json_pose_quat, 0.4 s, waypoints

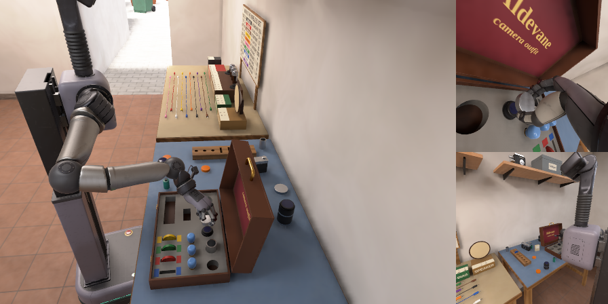R 352 -510 93, 9 -14 -99, 51 -85 17, 33, tips 12 15 104, 20 62 105, 5 61 105, -9 36 47. Base. Camera 153 -1141 803, 32 77 -56, 93 -36 4
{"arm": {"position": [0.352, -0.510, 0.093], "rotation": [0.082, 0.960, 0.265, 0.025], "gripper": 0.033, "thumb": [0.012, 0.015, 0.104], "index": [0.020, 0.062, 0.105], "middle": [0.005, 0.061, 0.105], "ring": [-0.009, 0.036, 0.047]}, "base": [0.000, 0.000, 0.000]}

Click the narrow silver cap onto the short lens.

{"arm": {"position": [0.352, -0.509, 0.067], "rotation": [0.089, 0.960, 0.265, 0.021], "gripper": 0.019, "thumb": [0.014, 0.033, 0.101], "index": [0.019, 0.053, 0.103], "middle": [0.005, 0.052, 0.103], "ring": [-0.009, 0.036, 0.046]}, "base": [0.000, 0.000, 0.001]}
